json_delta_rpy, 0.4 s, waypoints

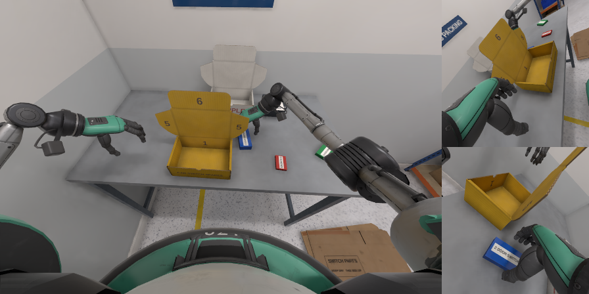R 549 -116 911, -1 0 -100, -5 100 0, 76, tips 15 1 125, 21 92 126, 4 92 125, -12 93 122, -27 94 107. L 389 306 1025, 7 -5 -100, -62 78 -8, 73, tips 15 -3 124, 21 -90 125, 4 -91 125, -13 -91 122, -27 -89 109. Base. Head 0 52. Camera 86 0 1417, 60 0 -80, 0 -100 0

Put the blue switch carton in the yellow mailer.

{"right": {"position": {"x": -0.3, "y": 0.9, "z": -37.8}, "rotation": {"roll": 0.0, "pitch": -0.6, "yaw": -0.5}, "grip": 0.75, "thumb": {"thumb_x": 0.0, "thumb_y": 1.9, "thumb_z": 0.0}, "index": {"index_x": 0.0, "index_y": -1.6, "index_z": 0.0}, "middle": {"middle_x": 0.0, "middle_y": -0.2, "middle_z": 0.0}, "ring": {"ring_x": 0.0, "ring_y": -0.2, "ring_z": 0.0}, "little": {"little_x": -0.1, "little_y": 0.3, "little_z": 0.7}}, "left": {"position": {"x": -0.1, "y": 0.2, "z": 0.0}, "thumb": {"thumb_x": 0.1, "thumb_y": -0.9, "thumb_z": 0.0}, "index": {"index_x": 0.0, "index_y": -0.2, "index_z": 0.0}, "middle": {"middle_x": 0.1, "middle_y": 0.5, "middle_z": -0.1}, "ring": {"ring_x": 0.0, "ring_y": -0.2, "ring_z": 0.0}, "little": {"little_x": -1.0, "little_y": -3.5, "little_z": -1.5}}, "base": {"forward": 0.0, "left": -0.1, "turn_left": 0.0}, "head": {"pan": -0.1, "tilt": 0.0}}
